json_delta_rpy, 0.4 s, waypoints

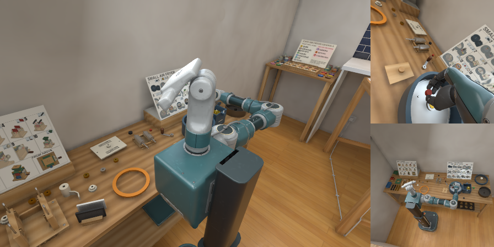R 428 -471 134, 0 0 -100, 87 49 0, 9, tips 14 32 125, 24 58 126, 6 54 125, -10 43 56, -22 42 51. Base. Camera -228 352 815, 57 -61 -55, -71 -70 5

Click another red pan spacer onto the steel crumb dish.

{"arm": {"position": {"x": 1.6, "y": 0.0, "z": -28.1}, "grip": 0.00, "thumb": {"thumb_x": 1.9, "thumb_y": 10.9, "thumb_z": -2.9}, "index": {"index_x": -2.1, "index_y": -9.8, "index_z": -3.3}, "middle": {"middle_x": 0.0, "middle_y": -2.0, "middle_z": -1.2}, "ring": {"ring_x": -0.1, "ring_y": 0.2, "ring_z": -0.3}, "little": {"little_x": 0.4, "little_y": 0.0, "little_z": 0.0}}}
